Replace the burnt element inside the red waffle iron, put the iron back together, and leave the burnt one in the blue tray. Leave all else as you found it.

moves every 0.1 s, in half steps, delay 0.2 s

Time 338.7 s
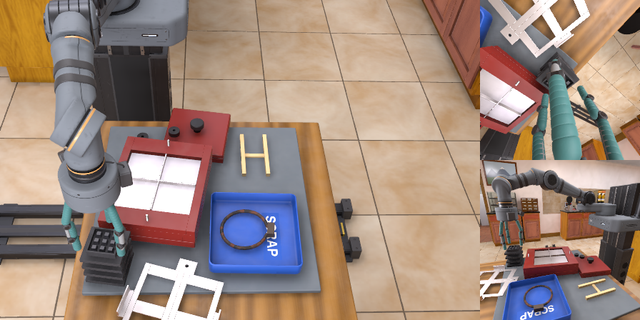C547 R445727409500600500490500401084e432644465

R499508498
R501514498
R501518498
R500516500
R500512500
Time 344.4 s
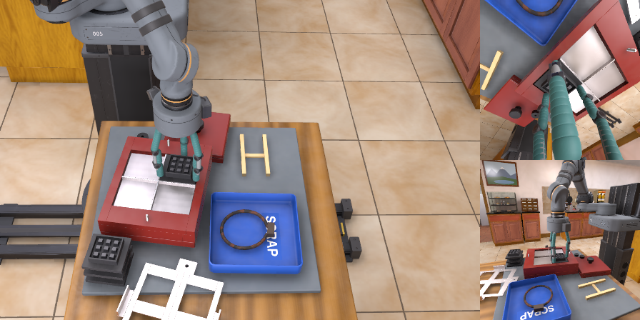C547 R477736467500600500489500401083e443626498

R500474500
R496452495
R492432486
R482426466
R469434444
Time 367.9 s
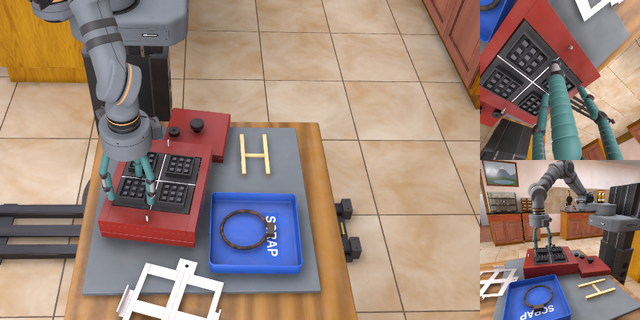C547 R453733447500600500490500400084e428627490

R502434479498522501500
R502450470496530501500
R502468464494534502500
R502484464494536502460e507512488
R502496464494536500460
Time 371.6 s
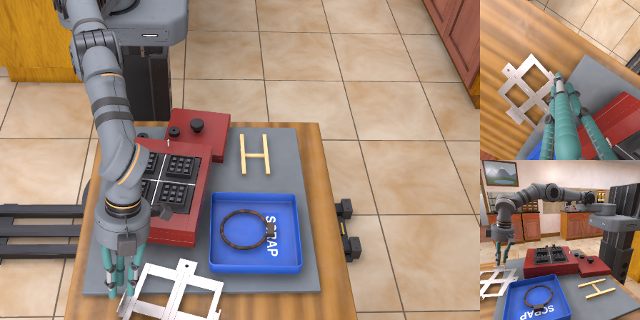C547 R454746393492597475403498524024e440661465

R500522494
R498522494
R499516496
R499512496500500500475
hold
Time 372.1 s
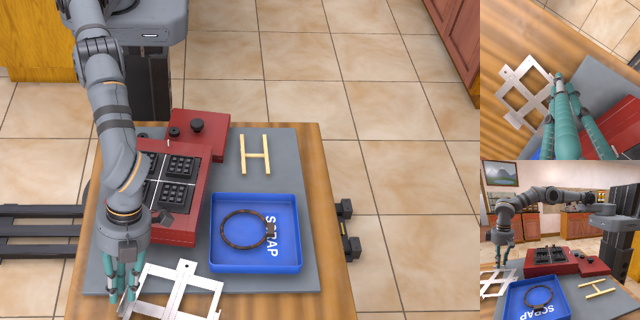C547 R454751392492597475403498525024e441665464

R500504500
hold
hold
hold
hold
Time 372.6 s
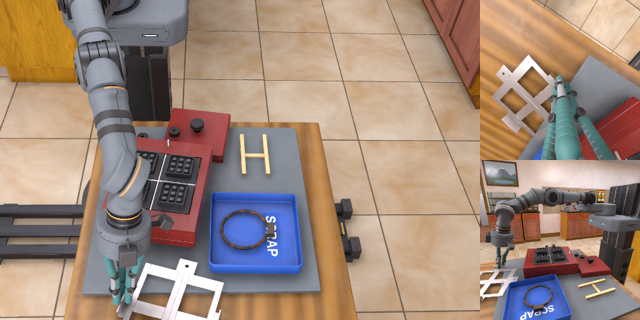C547 R454752391492597475403498524010e441666463

hold
R499488498
R498472501
R499444504
R499420513
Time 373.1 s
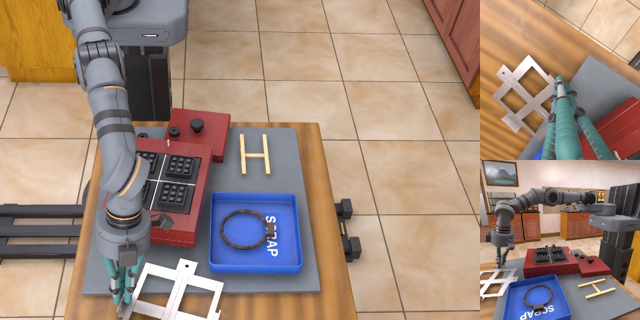C547 R454750391492597475403498525009e441664463

R495408533497498497500e469424530
R489416555e458414550
R483434578499496498500e454416565
R482456595499494498500e455422573
R482472603499494498500e455430582
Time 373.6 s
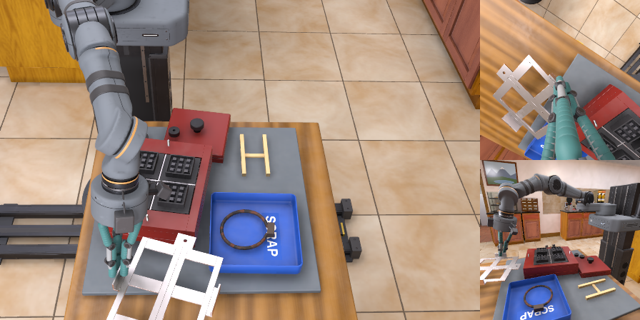C547 R452730400492596473403499523009e433644474

R481480606499494498500e457444583
R481482606501494498500e463446580
R481484606501494498500e463446581
R481484607499494498500
R481482606499494498500
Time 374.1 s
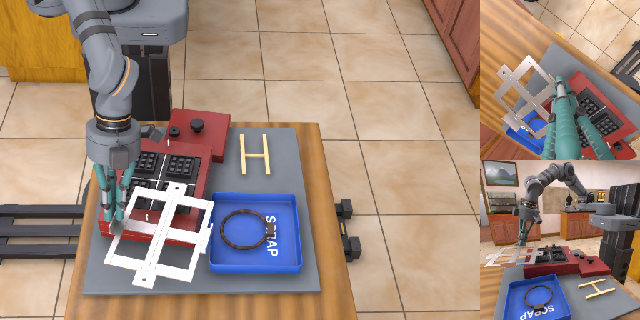C547 R447723428495595470401500517009e422627498

R479484608499496498500
R480488604500496500500
R484506588500496500500
R489526563502496499500
R494536535
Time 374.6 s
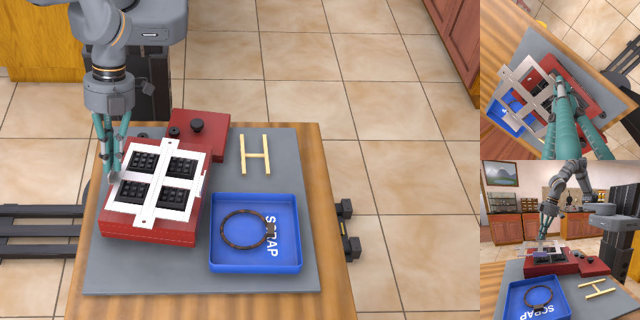C547 R441719456496594467401500512009e416616520

R498534513
R501524504
R501512502
R500502500
R500500500
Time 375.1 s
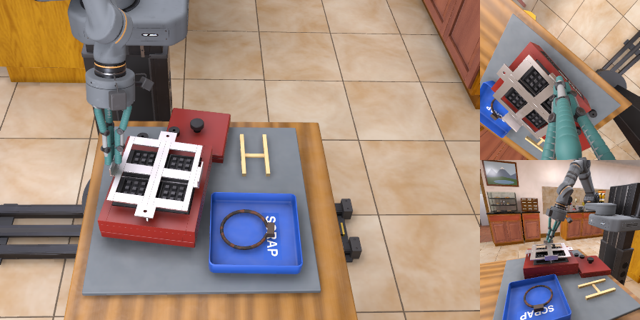C547 R440727462496595468401500511009e417618521

R500500500499500498500
hold
hold
hold
R501500498499498498500
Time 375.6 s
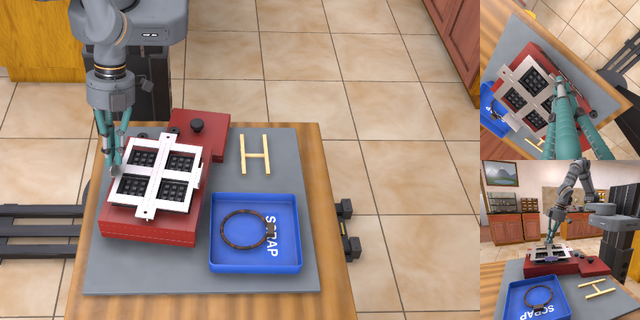C547 R440728463496595468401500511009e417618521

R501504498
R502506499
R500506500
R500508500
R500508500
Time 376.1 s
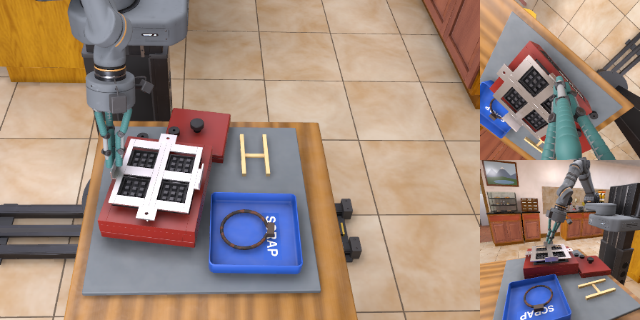C547 R440729462497595468401500510009e417619520

R501504498
R501500496
R501498498
R502498501
R502500506
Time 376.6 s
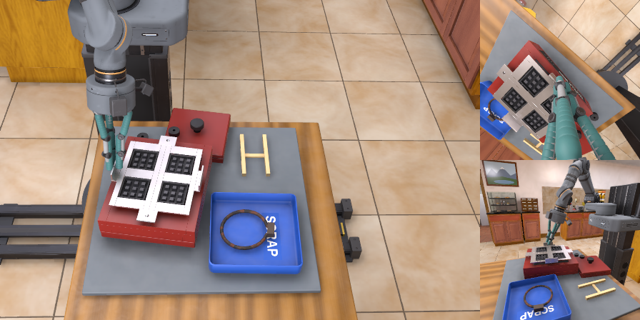C547 R440730462497595468401500510009e418620519

R500500506
R497500503
R495500497
R498500494
R500500494
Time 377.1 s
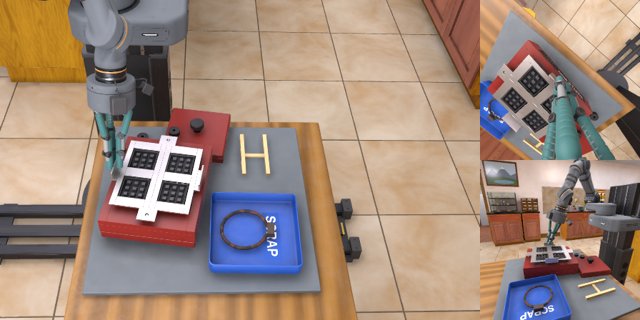C547 R440731462497595468401501510009e417620520

R501502498
R501504502498500499500
R501508502
R501510502
R501510502
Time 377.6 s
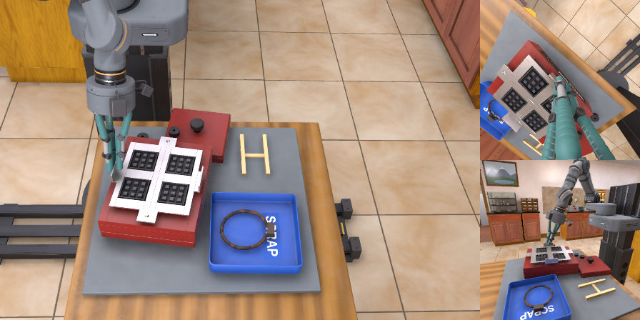C547 R440732462497595468401501510009e418621519

R501510502
hold
hold
hold
R500500500500500500515
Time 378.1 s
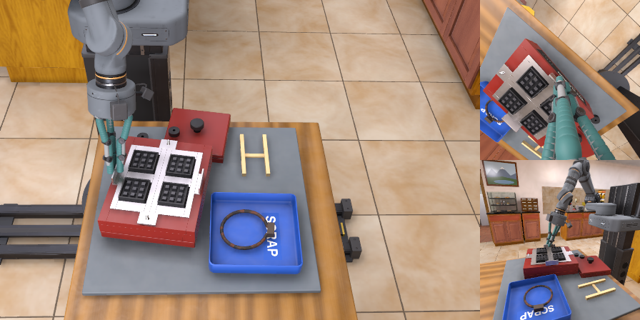C547 R440734462498595468401501510009e418622519

hold
hold
hold
hold
hold
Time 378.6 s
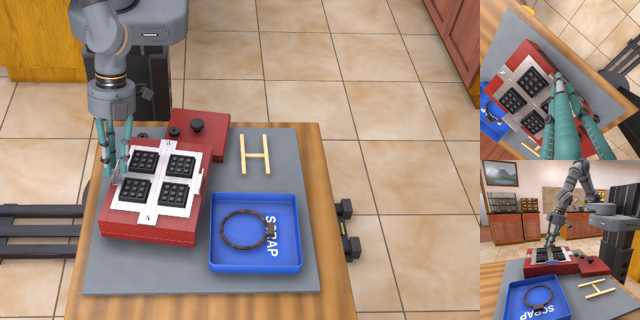C547 R440734462498595468401501510024e418622519

R501494502
R502484506
R501464512
R502442520
R504430536505494503500
R508434556510484505500
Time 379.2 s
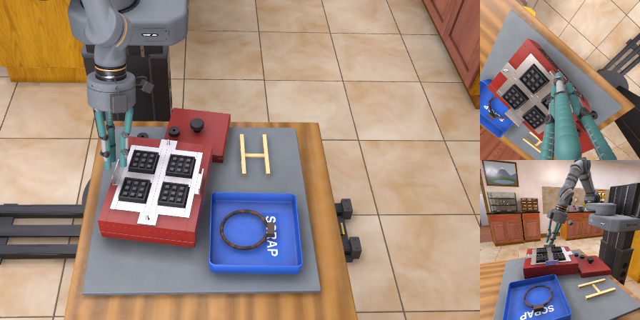C547 R441726465498594467401501510024e416616523

R511454568512478507516
R514482569517474508500e495480524
R513502567519470507500
R513510565518468505500
R513512565518468505500
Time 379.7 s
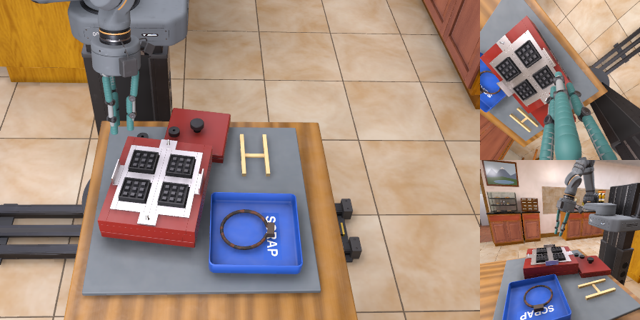C547 R444716482498598478401496489035e414608531

R513516565518468503500
R514526565518468503500
R514538565517468501500
R512558557517472501500
R509580545515478500500
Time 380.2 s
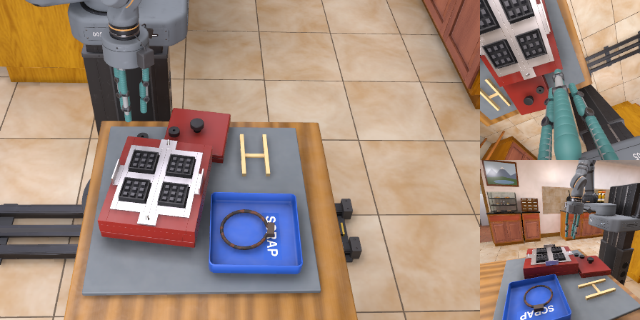C547 R447723500500600493409497459040e417607531

R506588529508486500500
R503580516504494499500
R500562506
R498544501
R499528498499500498500
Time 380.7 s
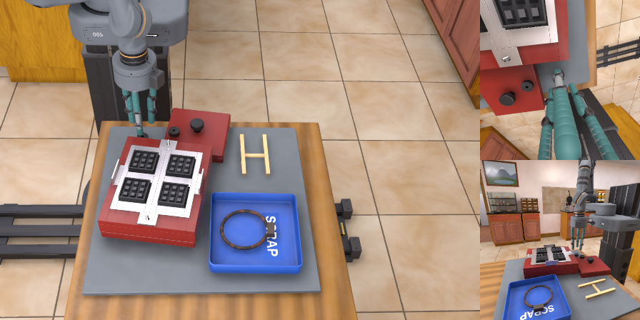C547 R449743507500600500414500448040e428618524

R500516500
R500508500
hold
hold
hold
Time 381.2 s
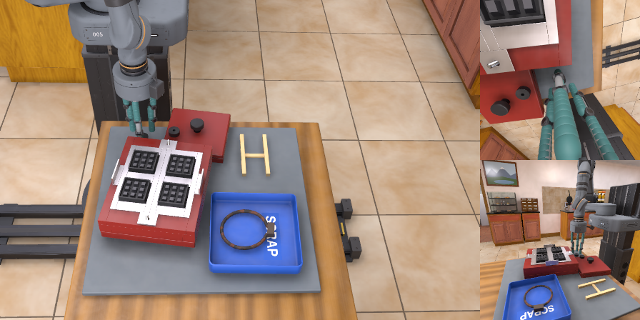C547 R449748507500600500414500448040e430621522

R501508502
R501516504
R501520502
R500518500
R500514500
R500510500500500500479
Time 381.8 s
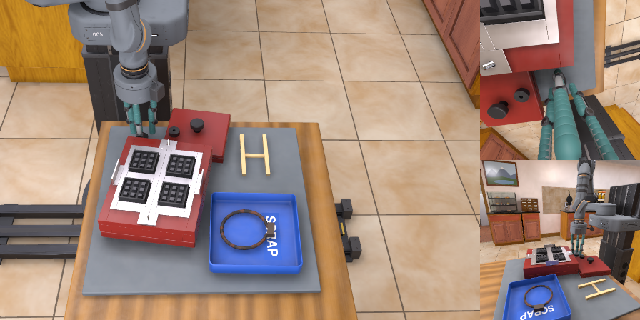C547 R449751507500600500414500448040e431624521

R500506500
R500504500
hold
hold
R500488500
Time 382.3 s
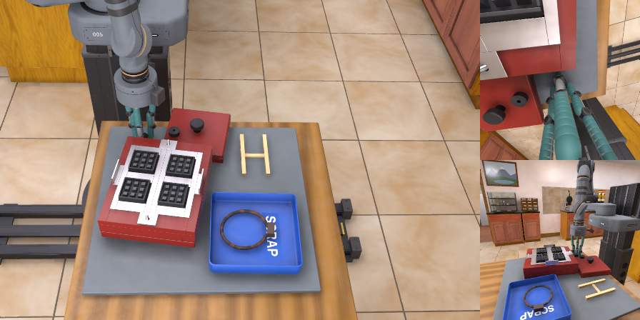C547 R449753507500600500414500448027e432625520

R500472500
R501446496500498500490
R502424487500494500500
R505414467500488500500
R509420445501480502500
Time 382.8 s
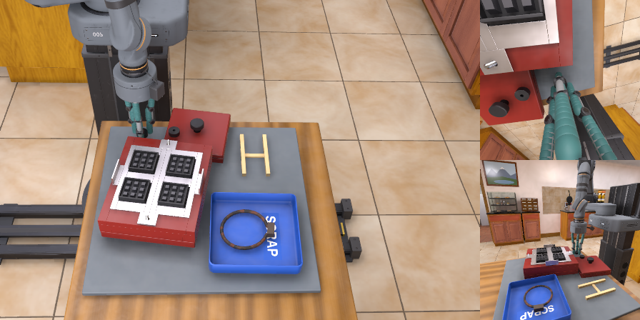C547 R449745506501600500415501447026e427617523

R515442423501470502500
R517462408501464502500
R517478401499464502500
R517486401498464501500
R518488403498464501500
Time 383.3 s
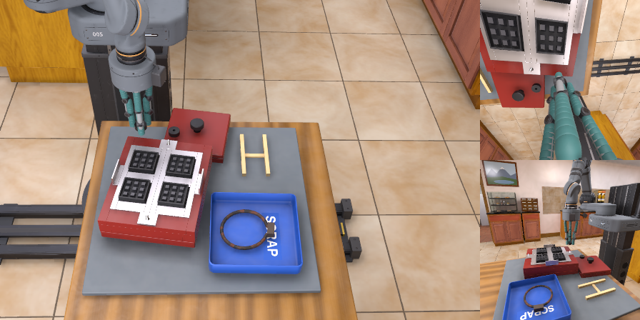C547 R452728488501600501431501428026e424612515

R518488405498464501500
R516490406498462501500
R516488404498462499500
R516488404496464499500
R518488405496464501500
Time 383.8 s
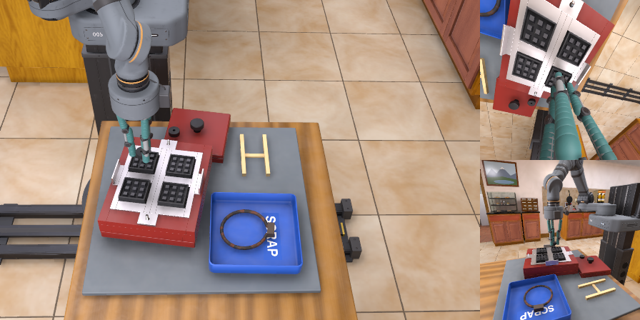C547 R457724462500600502460502408026e428618498

R518488405498462501500
R517492408498464501500
R512510419498470501500
R509528439498476501500e517548460
R507536467498486499500
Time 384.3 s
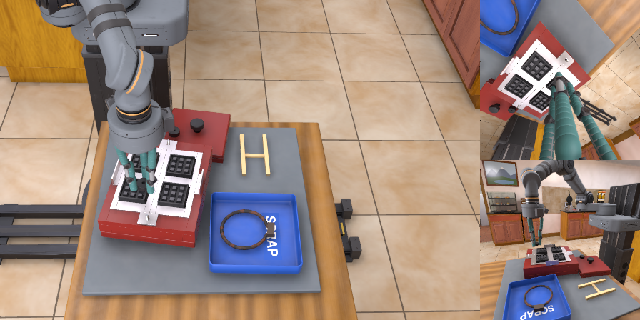C547 R461722436500600501492501400026e436628482

R503532489
R499522498
R498514501498500501500
R500506500
hold
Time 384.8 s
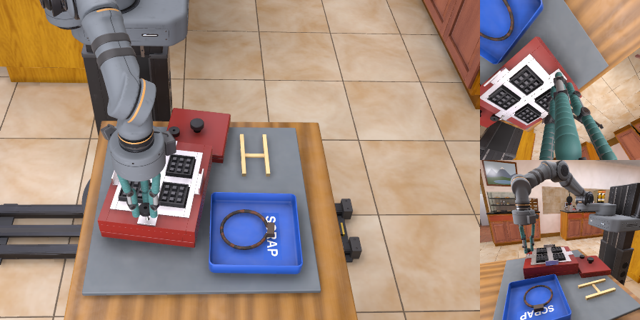C547 R462729430501600500501500400026e437634478

hold
hold
hold
R501504502500484500500
R503506503500468500500
R501506504500454500500
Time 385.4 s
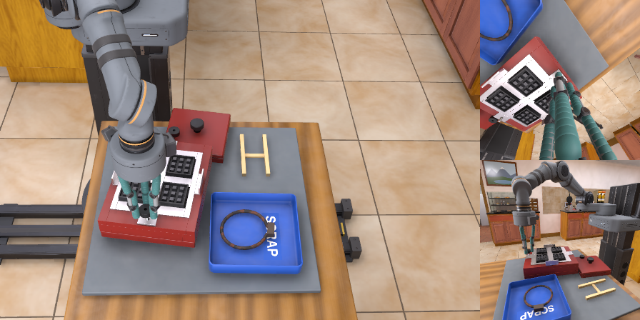C547 R463730430500600500503500400026e437634478

R501504502500446500500
R500504500500442500500
R499504498500442500500
R499504498500442500500
R500504500500442500500
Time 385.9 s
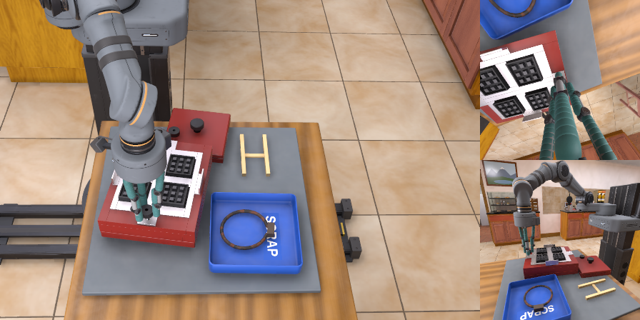C547 R463731431501600500548500412026e437634478

R501504502501442502500
R501504502501440502500
R502504499500442500500
R500504500500442500500e496510501
R500502500500442500500
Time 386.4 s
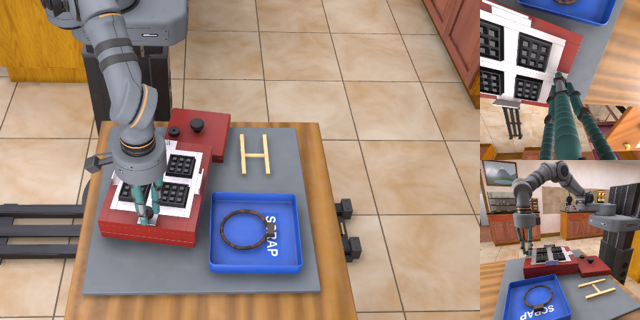C547 R463733430500600500587500451026e438635478

R500504500500446500500
R500506500500466500500
R501508502
hold
hold
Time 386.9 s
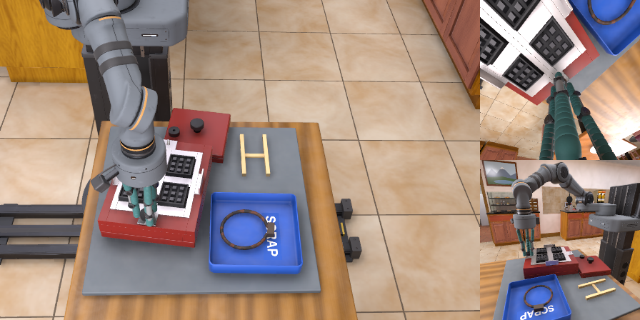C547 R463734430500600500600500492026e438636477

R501504502500546500500
R501504502500592500500
R501504502500610500500
R501504502500614500500
R501504502500614500500
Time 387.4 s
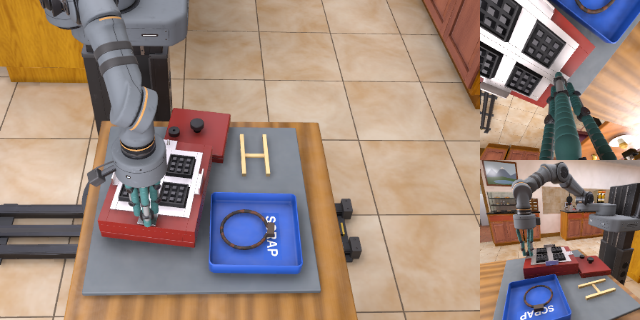C547 R463734430500600500587500451026e438636477

R501504502499614498500
R501504502499612498500e496504501
R501504502500612500500
R501504502500614500500
R501504502500614500500
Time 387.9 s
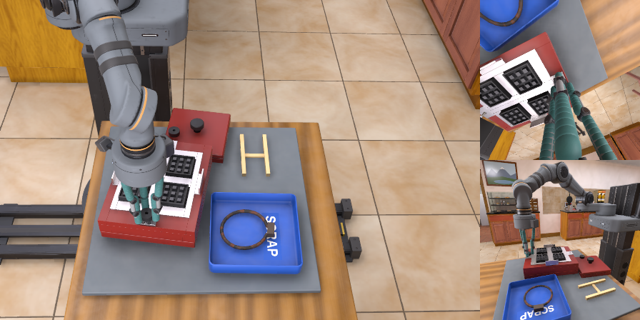C547 R463734430500600500502500400026e438636477

R501504502500614500500e497506503
R501504502499612498500
R500504500499614498500
R500504500500612500500
R500504500500614500500
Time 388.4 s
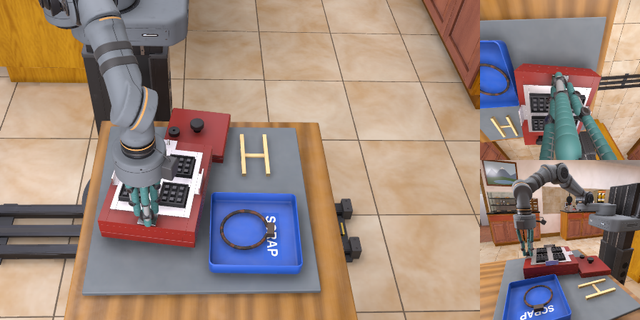C547 R463734430500600500415500448026e437637478

R500504500500614500500e497506503
R500504500500612500500
R498502501499612498500
R498502501500614500500
R499502502500614500500
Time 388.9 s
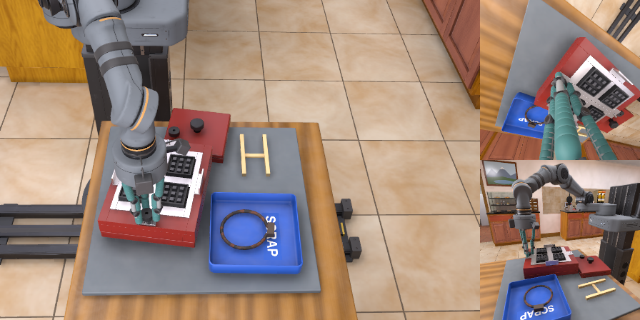C547 R463734430500600500412500548026e437637478

R499502502499612498500e494508502
R499502502500610500500
R499502502500610500500
R499502502500612500500
R499502502500612500500
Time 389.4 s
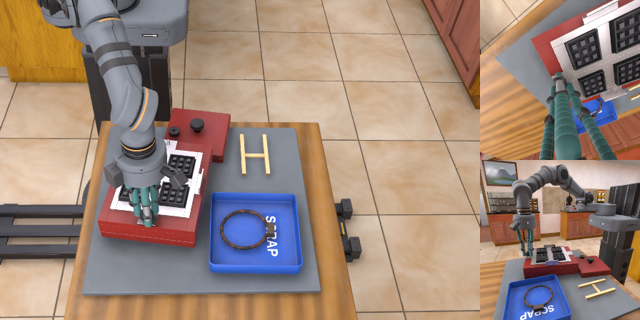C547 R463734430500600500497500600026e437638478

R499502502499612498500
R499502502500612500500e495510504
R499502502500604500500
R499502502500566500500
R501502502500524500500
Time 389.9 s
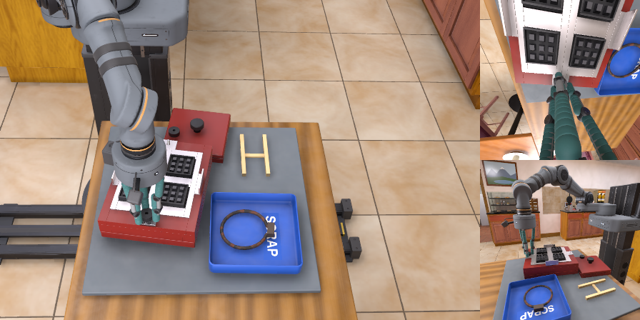C547 R463734430500600500585500553026e436640478

hold
hold
R501502502500454500510
R501502502500408500509
R501502502500388500500
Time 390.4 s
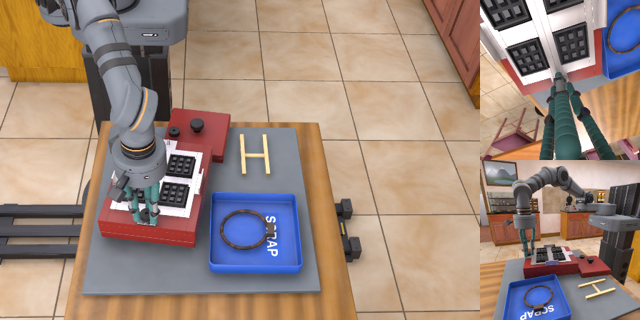C547 R463734430500600500592500539026e436640478

R500500500500388500500
R500500500500388500500
R500500500500390500500
R500500500500390500500
R499498498498390501500e499500502
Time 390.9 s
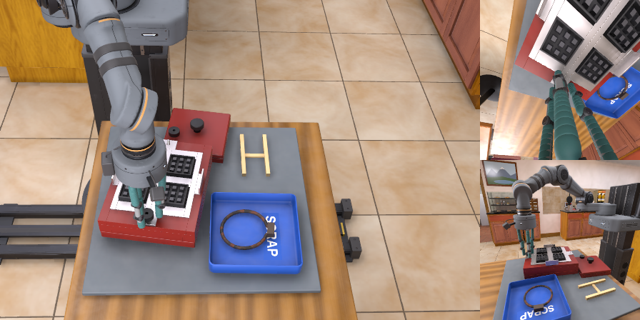C547 R463734431500600500513499599035e437638478

R500500500500390500500
R498500501500390500500
R500500500500390500500
R501500502500390500500
R502500499500388500500
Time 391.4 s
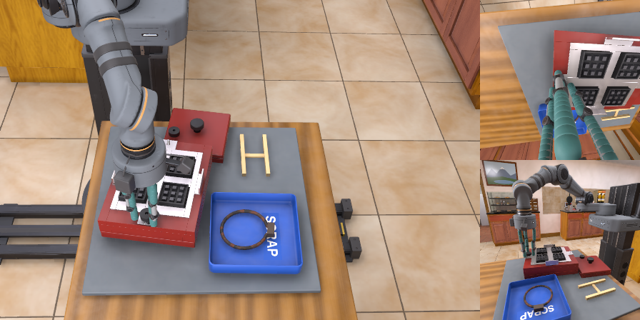C547 R463734430501600500421501562035e437637478

R500500500501390502500
R500500500501390502500e502504499
R500500500500390500500
R500500500500390500500
R498500501500390500500
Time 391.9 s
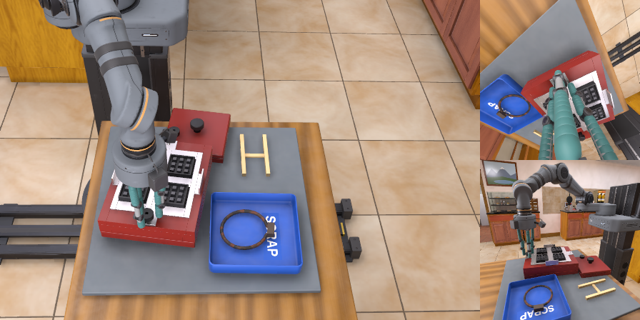C547 R463734430500600500407500463035e437637478

R500500500500390500500
R502500499500390500500
R502500499501390502500
R500500500501390502500e502504499
R498500501500390500500
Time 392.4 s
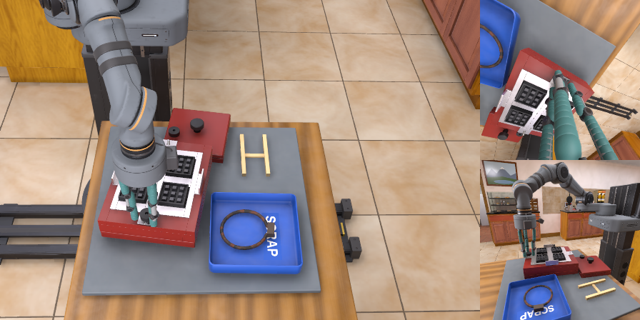C547 R463734430501600500485500401035e438636477

R498500501500390500500
R500500500500390500500
R502500499500388500500
R500500500500390500500
R500500500498404501484
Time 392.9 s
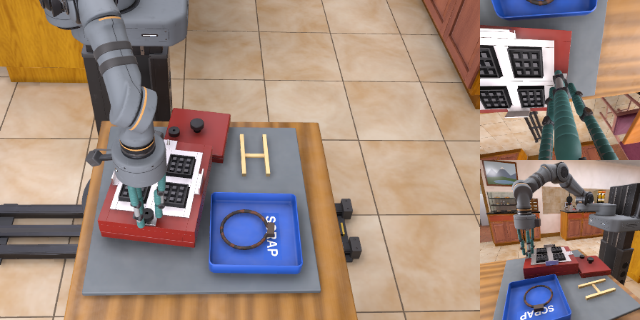C547 R463734430501600500578500437035e438636477

R500500500498482501500
R500500500500564500500e498506501
R500500500502604499500
R501500502500612500500
R501500502500612500500
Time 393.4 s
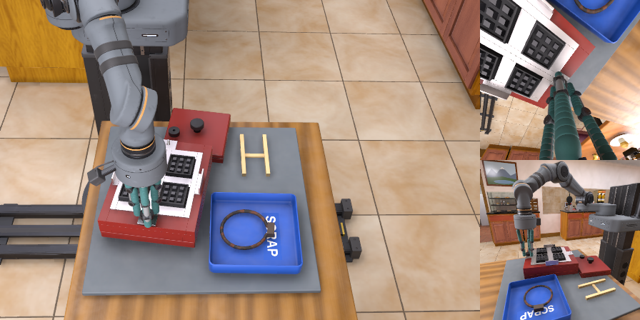C547 R463734430501600500587499451027e437636478

R501500502500610500500
R500500500501610498490e494508500
R500500500499612498500
R500500500499610498500
R500500500499610498500
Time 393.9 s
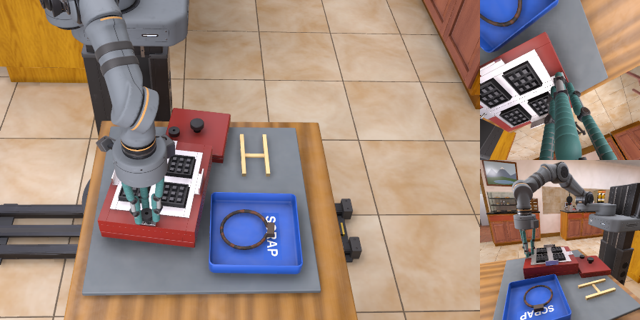C547 R463734430500600500500500400026e438637478

R500500500499612498500
R500500500499612498500
R500500500499610498500
R498500501499610498500e492506502
R498500501499612498500
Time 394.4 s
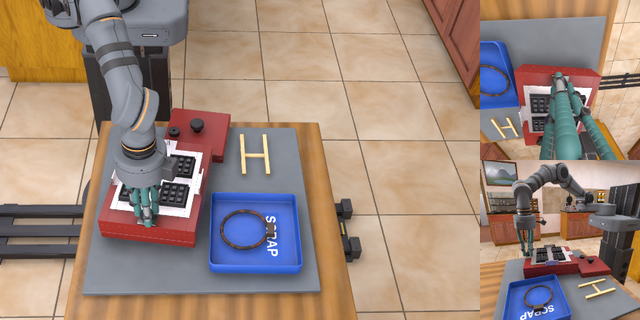C547 R463734430500600500414500449026e438637477

R499500502499610498500
R499500502499610498500
R499500502499612498500
R499500502498610499500
R499500502498612501500e497504505
